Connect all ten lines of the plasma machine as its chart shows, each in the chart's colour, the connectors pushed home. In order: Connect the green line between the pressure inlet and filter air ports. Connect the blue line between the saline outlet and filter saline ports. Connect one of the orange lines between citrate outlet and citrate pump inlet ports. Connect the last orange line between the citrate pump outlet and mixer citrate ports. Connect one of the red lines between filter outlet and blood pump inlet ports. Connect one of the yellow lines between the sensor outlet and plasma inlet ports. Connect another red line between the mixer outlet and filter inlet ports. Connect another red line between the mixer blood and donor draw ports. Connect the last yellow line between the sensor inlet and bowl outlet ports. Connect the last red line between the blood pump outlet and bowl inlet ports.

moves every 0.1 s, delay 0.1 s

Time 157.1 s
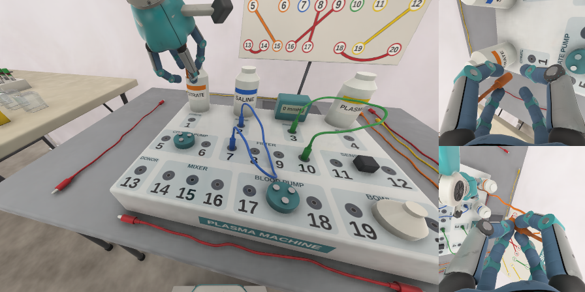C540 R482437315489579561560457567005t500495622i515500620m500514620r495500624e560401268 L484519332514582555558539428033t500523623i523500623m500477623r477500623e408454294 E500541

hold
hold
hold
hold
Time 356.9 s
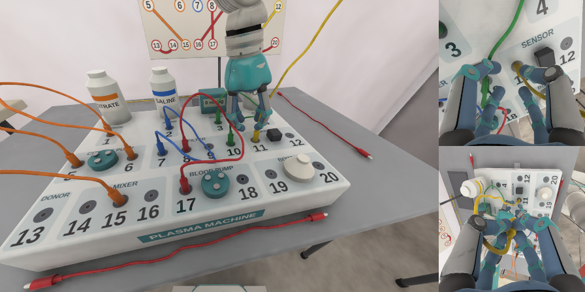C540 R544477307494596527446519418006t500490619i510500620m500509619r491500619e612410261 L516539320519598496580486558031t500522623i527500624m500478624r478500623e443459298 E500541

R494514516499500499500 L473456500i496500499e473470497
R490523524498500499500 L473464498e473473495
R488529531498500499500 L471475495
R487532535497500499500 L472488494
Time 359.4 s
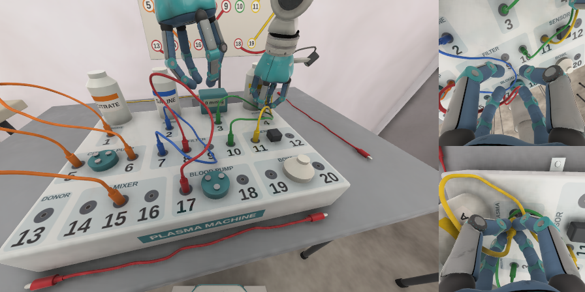C540 R531545343500599514447512416006t500490619i510500620m500509619r491500619e579452298 L494518318519598496581487558030t500522623i522500623m500478623r478500623e420443295 E500541

R500507499
R500506499
L500499499
hold
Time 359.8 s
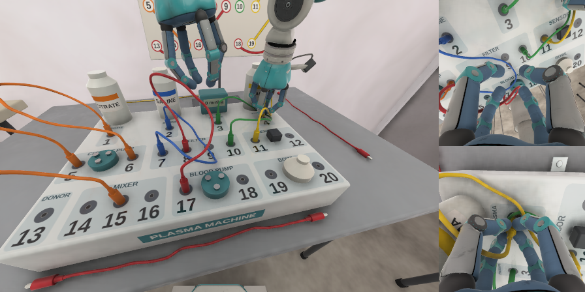C540 R530548343500599514447512416006t500490619i510500620m500509619r491500619e578454299 L494518318519598496581486558030t500522623i522500623m500478623r478500623e420443295 E500541

hold
R500504499
R500507499
R500510499
R500513500
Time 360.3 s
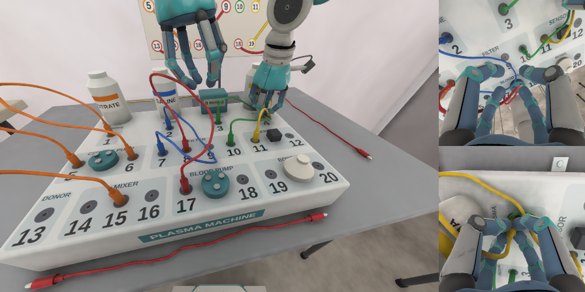C540 R530549343500599514447512416006t500490619i510500620m500509619r491500619e578454299 L494518318519598496580486558030t500522623i522500623m500478623r478500623e420443295 E500541

R499512500 L500499500
hold
hold
R499509500
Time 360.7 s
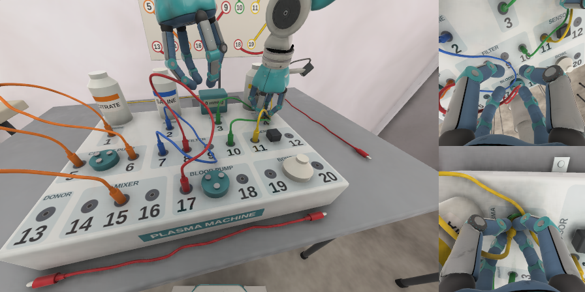C540 R530550343500599514447512416006t500490619i510500620m500509619r491500619e578456300 L494518318519598497581486558030t500522623i522500623m500478623r478500623e420443295 E500541

R499506500
R499503499e497499500
R499502499
hold
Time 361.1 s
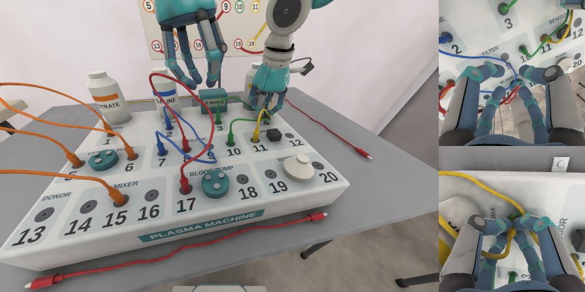C540 R530549343500599514447512416006t500490619i510500620m500509619r491500619e578454299 L494518318519598496581486558030t500522623i522500623m500478623r478500623e420443295 E500541

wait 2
Rt500529474i461500454m500461456r538500457
Rt500522484i467500470m500468471r531500472
Rt500504497i489500492m500490493r510500494
Rt500490503i509500502m500510503r490500503
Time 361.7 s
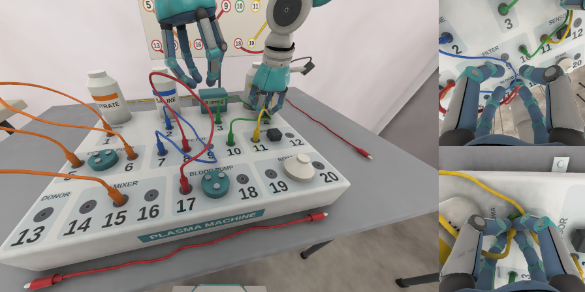C540 R530549343501599514447512416006t500490619i510500620m500509619r491500619e577454299 L494518318519598496581486558030t500522623i522500623m500478623r478500623e420443295 E500541

Rt500488504i512500503m500513504r487500504
Rt500488504i513500503m500515504r486500504
Rt500494502m500508502r492500502
Rt500499500i507500502m500502501
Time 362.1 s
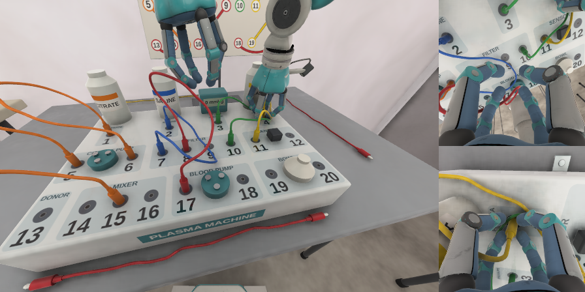C540 R530550343500599514447512416027t500479623i519500622m500520623r481500622e577454299 L494518318519598496580487558030t500522623i522500623m500478623r478500623e420443295 E500541

Rm500499500r498500501 L500497499
R500496498t500501500 L500492499
R500492496t500501500 L500484499
R500484491 L500474499
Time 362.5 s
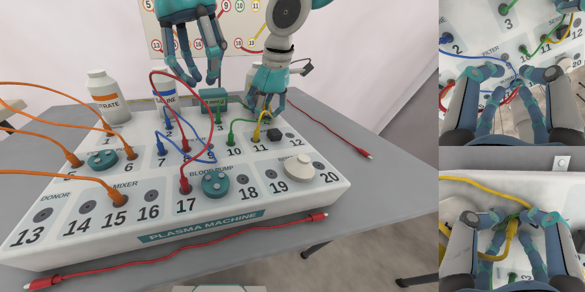C540 R530550342500599514447512416031t500478623i523500623m500522623r478500623e577454299 L494517318519598496581487558030t500522623i522500623m500478623r478500623e420442294 E500541

R500476487i499500500r501500500 L500468499
R499468481i497500500 L500472499
R499462477i497500499 L500480499
R502458476498500500500i497500499 L500489499
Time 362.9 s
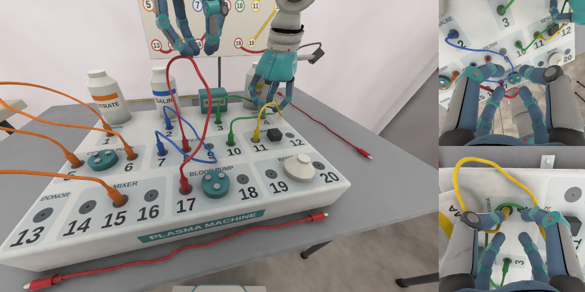C540 R530541337500599514447512416030t500478623i524500624m500522623r478500623e580445297 L494506318519598496581486558030t500522623i522500623m500478623r478500623e419437292 E500541

R506458476496501500500t500496500i502500499m500504500r496500500
R514463479493502500500t500493500i506500500m500507500r493500500
R522469483491502499500
R532478487488502499500
